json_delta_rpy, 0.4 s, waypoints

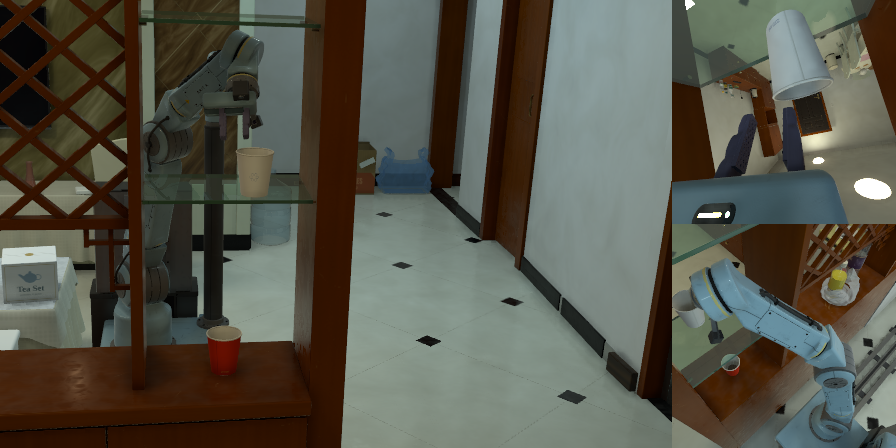R 490 211 1501, 71 -4 -70, 14 99 8, 32. Base. Camera 2189 67 1839, -94 19 -29, 18 98 5

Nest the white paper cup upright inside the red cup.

{"arm": {"position": {"x": 29.0, "y": -7.8, "z": -28.3}}, "base": {"forward": -0.1, "left": -0.1, "turn_left": 0.0}}
